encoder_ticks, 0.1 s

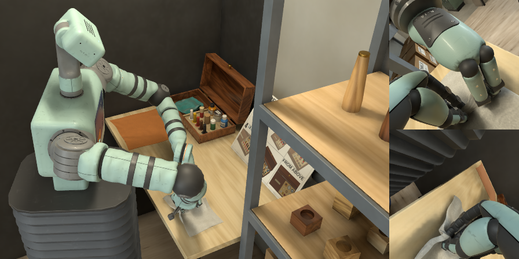R joints 85 29 -124 98 13 2 33, 340 -6 22, 21 12 -97, -44 90 2, 0, tips 12 33 104, 17 48 104, 2 43 107. L joints 50 37 -78 100 53 -46 31, 384 14 24, 0 0 -100, -44 90 0, 0, tips 12 -30 106, 18 -43 106, 2 -41 105. Torso joints 299. Base. Camera 313 -1149 1218, 5 81 -59, 100 -6 0
3015,2378,635,3162,2199,2071,2428,0,12,33,104,17,48,104,2,43,107,2613,2467,1155,3187,2648,1528,2400,0,12,-30,106,18,-43,106,2,-41,105,299,0,0,2048

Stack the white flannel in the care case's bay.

3042,2391,633,3193,2209,2065,2438,0,16,59,91,17,35,98,5,30,100,2623,2481,1164,3218,2660,1502,2423,0,17,-62,90,15,-22,95,4,-33,100,299,0,0,2048
